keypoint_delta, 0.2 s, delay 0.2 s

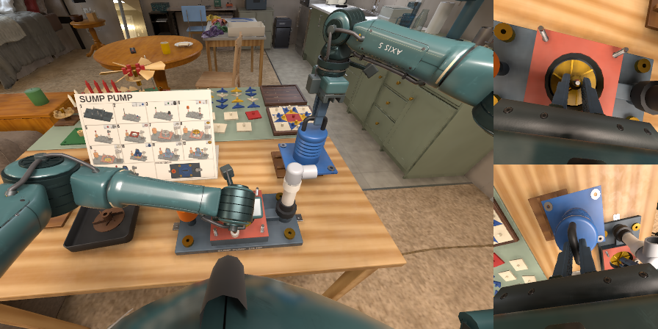R 191 294 480, -1 100 0, 8 0 -100, 12. L -24 480 306, -3 87 50, 100 -1 7, 21. Base. Camera 545, 0 70 71, 100 0 0

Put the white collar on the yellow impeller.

R500494499500500487498500512 L500499499515500501485500499 B500500500
